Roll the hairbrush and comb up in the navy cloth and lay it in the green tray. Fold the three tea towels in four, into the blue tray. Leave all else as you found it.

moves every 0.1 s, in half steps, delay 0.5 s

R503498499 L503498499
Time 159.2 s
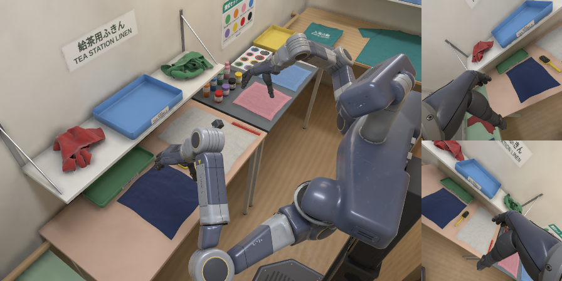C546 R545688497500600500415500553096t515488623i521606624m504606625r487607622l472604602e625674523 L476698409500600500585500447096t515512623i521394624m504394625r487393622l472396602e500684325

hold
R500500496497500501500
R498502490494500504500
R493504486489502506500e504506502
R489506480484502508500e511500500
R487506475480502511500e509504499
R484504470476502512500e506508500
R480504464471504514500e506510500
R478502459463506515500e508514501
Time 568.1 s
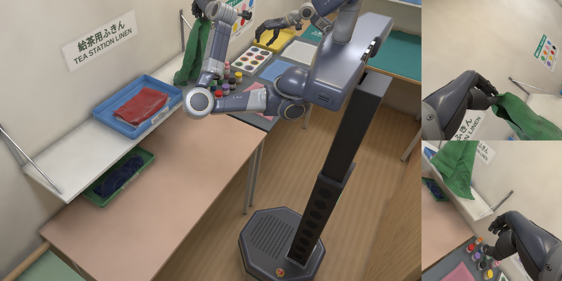C546 R565701611466594504407466511035t515522624i521572626m504572625r487572622l472574609e672699588 L494641551467579552512558419000t515460626i524446626m504446626r487454621l473451609e491661444

hold
hold
hold
hold
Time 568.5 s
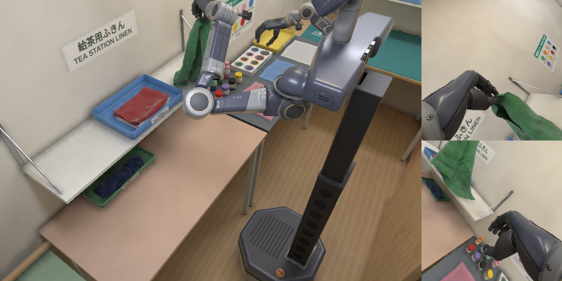C546 R565701611466594504407466511035t515522624i521572626m504572625r487572622l472574609e672699588 L494641551467579552512558419000t515460626i524446626m504446626r487454621l473451609e491661444

R497498497494500500500
R491498496487500501500
R483498493480500501500
R478500491475500498500
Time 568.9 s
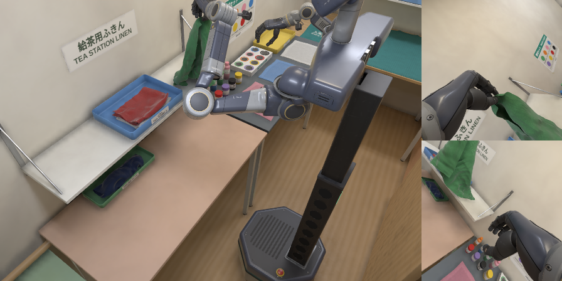C546 R565701611466594504407466511035t515522624i521572626m504572625r487572622l472574609e672699588 L494641551467579552512558419000t515460626i524446626m504446626r487454621l473451609e491661444

R476500490470500499500
R476498490470502499500
R474498489472502499500
R475500487472500499500 L502498494
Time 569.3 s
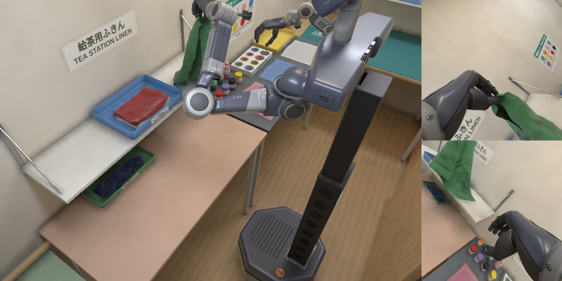C546 R563701610466594496407467515035t515522624i521572626m504572625r487572622l472574609e670699590 L494641551467579552512558419000t515460626i524446626m504446626r487454621l473451609e491661444

R476500486472500499500e476500516
R474500485471500501500e476498516
R472500484471500501500e474502515
R472500484472502499500e471506512
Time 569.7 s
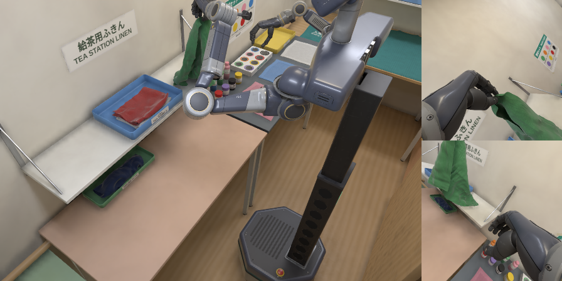C546 R557701608467591475406472522035t515522624i521572626m504572625r487572622l472574609e665698595 L494641552467579552512558419000t515460626i524446626m504446626r487454621l473451609e491661444

R472502484472502499500e469508511
R473502482472500499500
R471502481472500499500
R471502481472500499500
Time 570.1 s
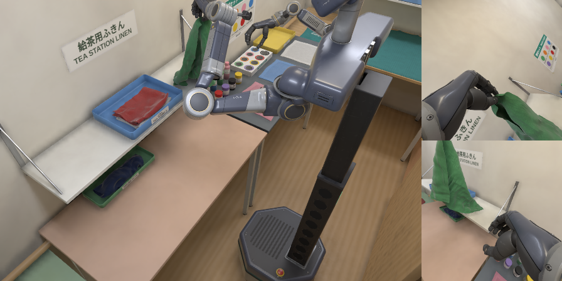C546 R550701604467582453406479528035t515522624i521572626m504572625r487572622l472574609e659698598 L494641551467579552512558419000t515460626i524446626m504446626r487454621l473451609e491661444

R470502479470500499500
R470502479472502499500
R470502479472502499500
R471502477472500499500
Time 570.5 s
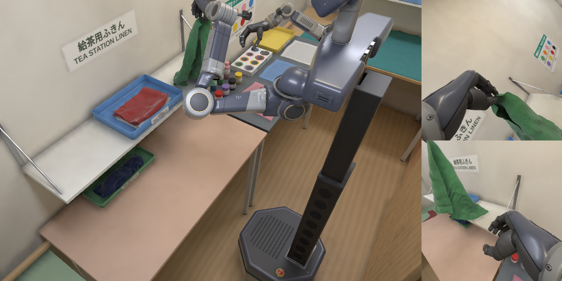C546 R544701600468572439406485532035t515522624i521572626m504572625r487572622l472574609e653700600 L494641551467579552512558419000t515460626i524446626m504446626r487454621l473451609e491661444

R469502476472500499500e471510501
R467504476472502499500e472512499
R465506475472502499500e471516497
R466504473472500499500
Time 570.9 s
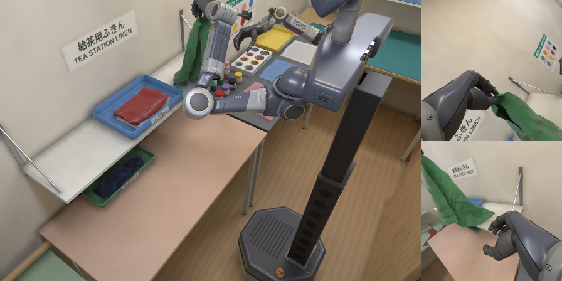C546 R536702595468555423406494535035t515522624i521572626m504572625r487572622l472574609e647704601 L494641551467579552512558419000t515460626i524446626m504446626r487454621l473451609e491661444

R465504470472500499500
R465506468472502499500
R464506468472502499500
R464506468470500499500
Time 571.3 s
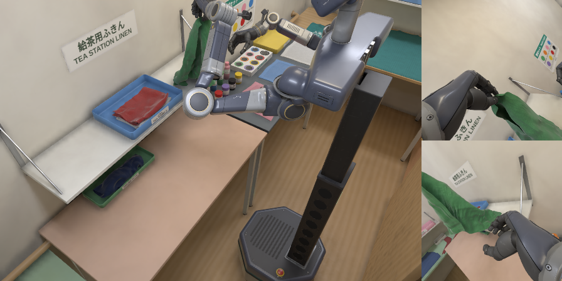C546 R530702591468539414407502536035t515522624i521572626m504572625r487572622l472574609e641707601 L494641551467579552512558419000t515460626i524446626m504446626r487454621l473451609e491661444

R462506465470500499500e468518489
R462506465472502499500e470518488
R465506468476502501500e471518486
R470504473478500500500
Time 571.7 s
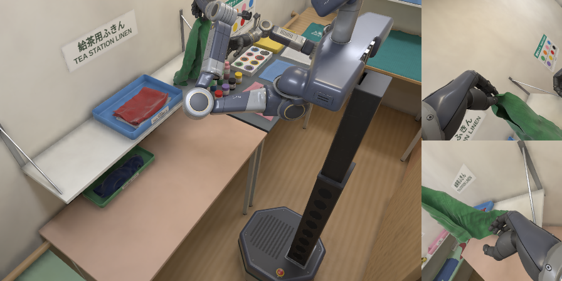C546 R521703584468520408407510535035t515522624i521572626m504572625r487572622l472574609e634712598 L494641551467579552512558419000t515460626i524446626m504446626r487454621l473451609e491661444

R479502476483500499500
R487502484489502500500
R495500491
hold
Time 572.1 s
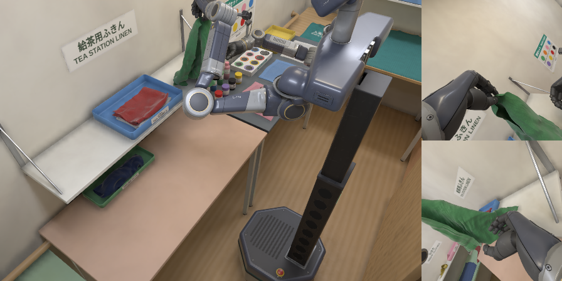C546 R512704577467500405407518532035t515522624i521572626m504572625r487572622l472574609e628716595 L494641551467579552512558419000t515460626i524446626m504446626r487454621l473451609e491661444

R503498499500500500500
hold
hold
hold
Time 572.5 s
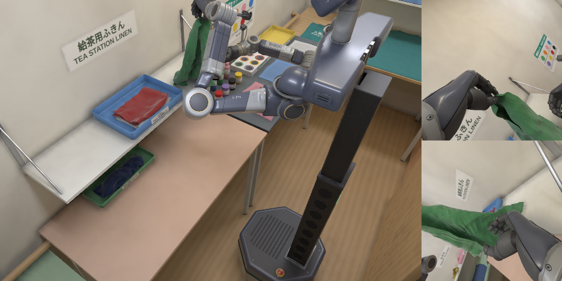C546 R509704574467491406407521531035t515522624i521572626m504572625r487572622l472574609e625718593 L494641551467579552512558419000t515460626i524446626m504446626r487454621l473451609e491661444

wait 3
R502498490
R500498478
R496498468
R494498461
R494500456
R495498455e494502498
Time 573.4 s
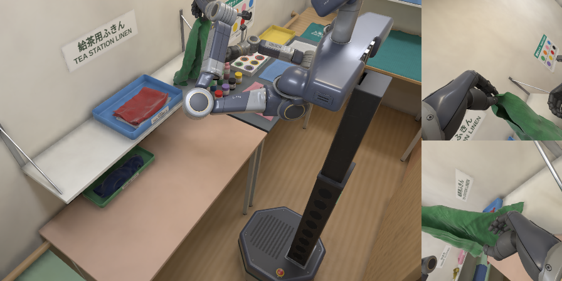C546 R509704574467491406407521531035t515522624i521572626m504572625r487572622l472574609e625718593 L494641551467579552512558419000t515460626i524446626m504446626r487454621l473451609e491661444

R494498456e494500500
R495498459e492502499
R496500462500498500500e491504496
R496500468e491502496
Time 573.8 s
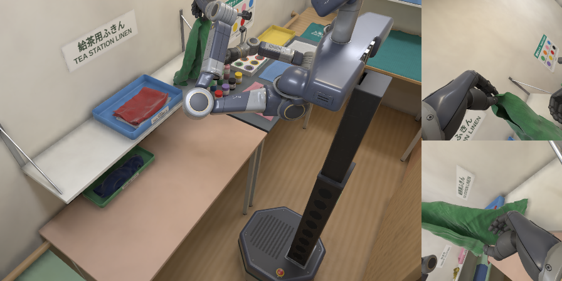C546 R507704567467491406407521531035t515522624i521572626m504572625r487572622l472574609e624720592 L494641551467579552512558419000t515460626i524446626m504446626r487454621l473451609e491661444

R498498473e492500499
R499498482e496500500
R501498492e497500501
R503498497e498500499
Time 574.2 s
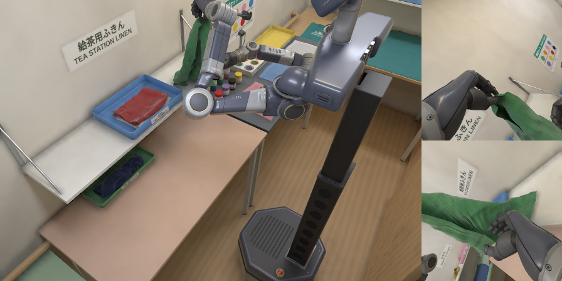C546 R506704558467491406407521531035t515522624i521572626m504572625r487572622l472574609e623721591 L494641551467579552512558419000t515460626i524446626m504446626r487454621l473451609e491661444

Re498500499
hold
hold
hold
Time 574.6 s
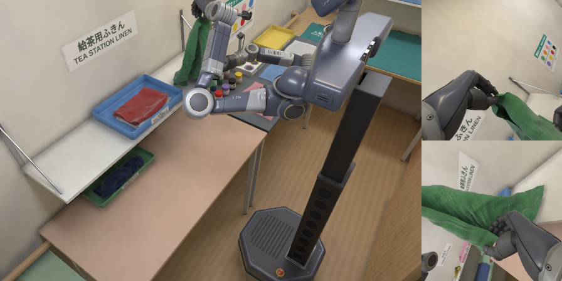C546 R505704553468491406407521530035t515522624i521572626m504572625r487572622l472574609e623721591 L494641551467579552512558419000t515460626i524446626m504446626r487454621l473451609e491661444

hold
hold
hold
hold
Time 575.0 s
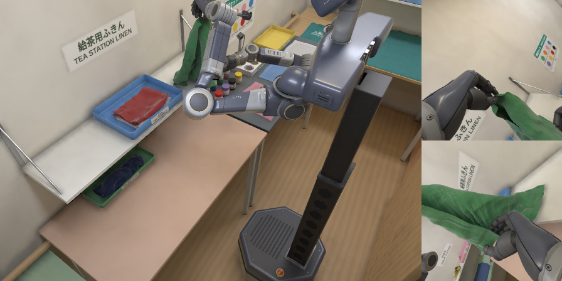C546 R505704553468491406407521530035t515522624i521572626m504572625r487572622l472574609e623721591 L494641551467579552512558419000t515460626i524446626m504446626r487454621l473451609e491661444

hold
R501500498t500505500i500493500m500495500r500495500l500495500
R500500496
R500498496499502502500t500505500i500493499m500495500r500495500l500495500
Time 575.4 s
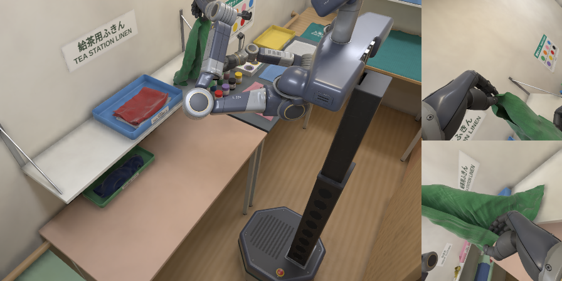C546 R505704553468491406407521530035t515522624i521572626m504572625r487572622l472574609e623721591 L494641551467579552512558419000t515460626i524446626m504446626r487454621l473451609e491661444

R500498496t500504500i500493499m500495500r500495500l500495500
Rt500503500i500494500m500495500r500495500l500495500
Rt500504500m500495500r500495500l500495500
Rt500504500i500495500m500495500r500495500l501495500
Rt500504500i500494500m500495500r500495500l501495500
Rt500504500i500494500m500495500r500495500l500495500
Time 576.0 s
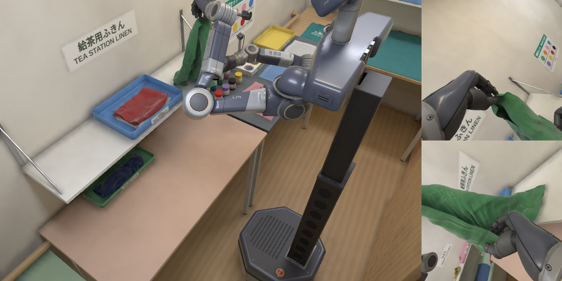C546 R504704552467491406407520531020t515528624i521562625m504564625r487564622l472566609e622721590 L494641551467579552512558419000t515460626i524446626m504446626r487454621l473451609e491661444

Rt500504500i500494500m500495500r500495500l500495500
Rt500504500i500494499m500495500r500495500l500495500
Rt500504500i500493498m500494499r500494500l500495500
Rt499504500m500494500r500494500l500495500
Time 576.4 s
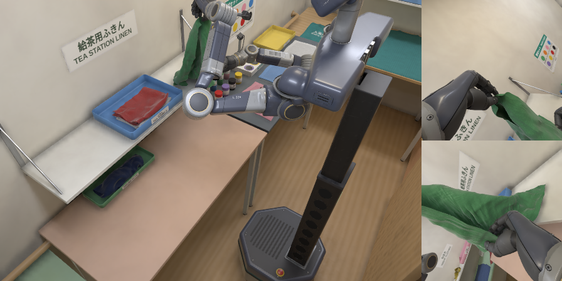C546 R504704552467491406407520531009t515533624i521555626m504558626r487558622l473560609e622721590 L494641551467579552512558419000t515460626i524446626m504446626r487454621l473451609e491661444

Rt500505500m500495500r500495500l500495500
Rt500507499i500497499m500495499
Rt500509497i500496499m500497498
Rt502520493i499490496m501494497
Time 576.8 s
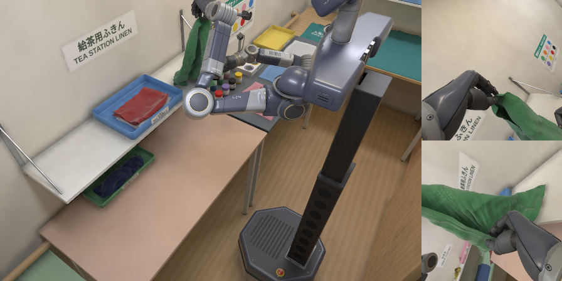C546 R504704552467491406407520531000t515536625i521550625m504552625r487552622l472554609e622721590 L494641551467579552512558419000t515460626i524446626m504446626r487454621l473451609e491661444

Rt503529487i498484493m501491495
Rt503531486i498483492
hold
hold
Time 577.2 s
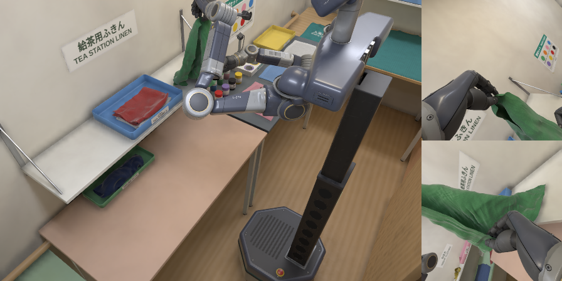C546 R504704552467491406407520531000t515537625i521550626m504550626r487547622l472549609e622721590 L494641551467579552512558419000t515460626i524446626m504446626r487454621l473451609e491661444

hold
hold
hold
hold
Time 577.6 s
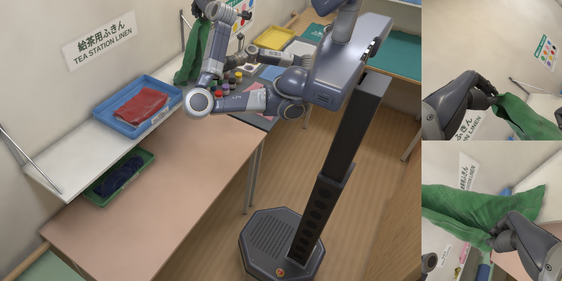C546 R504704552467491406407520531000t515539625i520551626m504549626r487547622l472549609e622721590 L494641551467579552512558419000t515460626i524446626m504446626r487454621l473451609e491661444

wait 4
Re492518482
Re488530465
Re486530460
Re486528460
Re484526461
R504498500503500499500e487518473 L502500496
